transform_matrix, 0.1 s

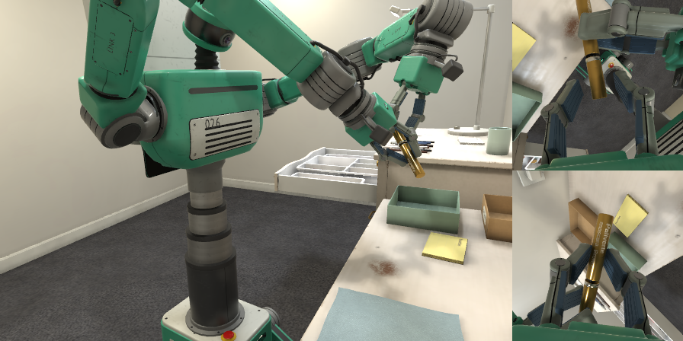R 577 -58 249, 52 57 -64, -76 -4 -64, 17. L 549 -17 290, -25 -22 -94, -48 -82 32, 39. Base. Camera 700 -732 387, -55 80 -24, 83 56 -4
right matrix: 0.388 -0.764 0.516 0.577 -0.823 -0.035 0.567 -0.058 -0.415 -0.644 -0.642 0.249; gripper: 0.017
left matrix: 0.839 -0.483 -0.249 0.549 -0.535 -0.816 -0.219 -0.017 -0.097 0.317 -0.943 0.290; gripper: 0.039
base: 0.000 0.000 0.000

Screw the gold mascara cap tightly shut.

right matrix: 0.388 -0.764 0.516 0.576 -0.824 -0.036 0.566 -0.058 -0.414 -0.645 -0.643 0.249; gripper: 0.000
left matrix: 0.869 -0.482 -0.109 0.549 -0.491 -0.814 -0.310 -0.016 0.061 0.323 -0.944 0.288
